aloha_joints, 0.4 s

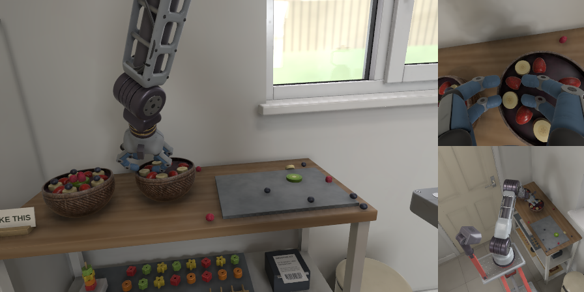R joints 41 56 93 -93 20 -131, 707 -544 90, 16 -58 -80, -98 -2 -18, 32, tips 18 -24 131, 18 24 130, -18 24 130, -18 -24 130. Torso joints 523. Camera 559 118 329, -8 -95 -29, -99 10 -5
[0.721, 0.971, 1.624, -1.620, 0.342, -2.294, 0.25, 0.018, -0.024, 0.131, 0.018, 0.024, 0.130, -0.018, 0.024, 0.130, -0.018, -0.024, 0.130, 0.523]

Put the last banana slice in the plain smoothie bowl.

[0.725, 0.944, 1.639, -1.573, 0.342, -2.340, 0.26, 0.018, -0.025, 0.131, 0.018, 0.025, 0.130, -0.018, 0.025, 0.130, -0.018, -0.026, 0.130, 0.523]
